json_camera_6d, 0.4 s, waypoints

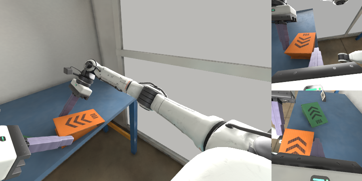R -331 114 447, -51 86 -6, -70 -37 61, 0. L -234 172 337, 41 31 86, 81 30 -50, 0. Base. Camera 1185, 0 -85 -52
{"right": {"position": [-0.331, 0.114, 0.447], "rotation": [-0.502, -0.349, -0.791, -0.702, -0.370, 0.609], "gripper": 0.000}, "left": {"position": [-0.234, 0.172, 0.337], "rotation": [0.412, -0.902, 0.127, 0.814, 0.301, -0.498], "gripper": 0.000}, "base": [0.000, 0.000, 0.000]}

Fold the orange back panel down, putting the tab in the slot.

{"right": {"position": [-0.339, 0.109, 0.453], "rotation": [-0.503, -0.347, -0.792, -0.701, -0.372, 0.609], "gripper": 0.000}, "left": {"position": [-0.225, 0.175, 0.329], "rotation": [0.412, -0.903, 0.126, 0.815, 0.302, -0.495], "gripper": 0.000}, "base": [0.000, 0.000, 0.000]}
